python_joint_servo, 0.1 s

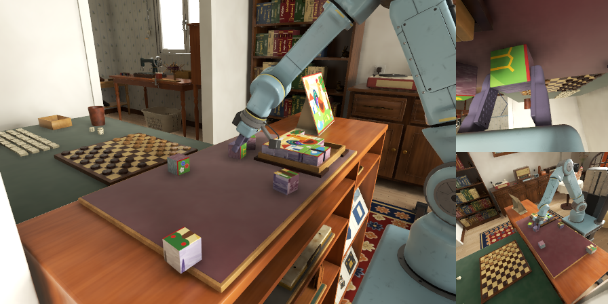R joints 22 24 26 118 -24 15 4, 571 2 48, 46 9 -88, -17 98 1, 39. Torso joints 348. Base. Camera 125 609 309, 58 -74 -34, -78 -62 0
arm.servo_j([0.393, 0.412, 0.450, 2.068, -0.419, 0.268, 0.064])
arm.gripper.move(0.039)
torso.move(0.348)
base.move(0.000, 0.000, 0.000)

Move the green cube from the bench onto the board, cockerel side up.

arm.servo_j([0.402, 0.406, 0.461, 2.064, -0.416, 0.281, 0.055])
arm.gripper.move(0.029)
